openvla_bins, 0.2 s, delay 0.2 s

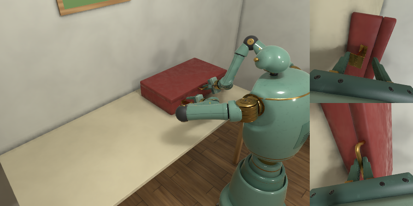R 370 -116 1737, -52 8 85, -38 -91 -15, 10. L 240 -2 1625, -58 -4 81, -30 -92 -26, 59. Base. Camera 1037, -4 -82 -57

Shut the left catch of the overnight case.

128 128 128 128 128 128 17 128 125 126 128 128 128 136 128 128 128
